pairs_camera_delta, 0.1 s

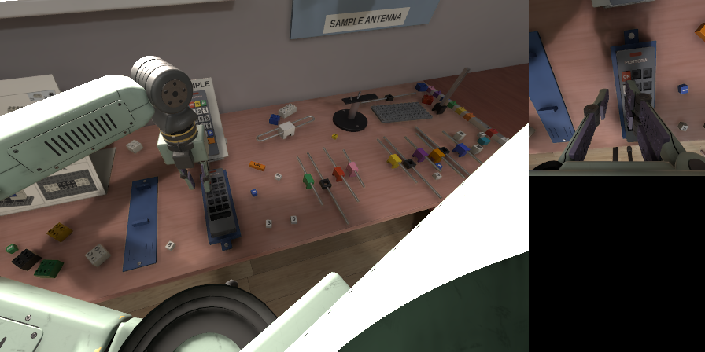R -158 13 536, 0 63 78, 99 -11 10, 24. Base. Camera 495, 0 -63 -78

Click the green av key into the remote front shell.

position x=-49 y=+11 z=-13 rotation rx=+0.0 ry=+10.7 rz=+13.1 | base forward=+0 left=+0 turn_left=+0.0
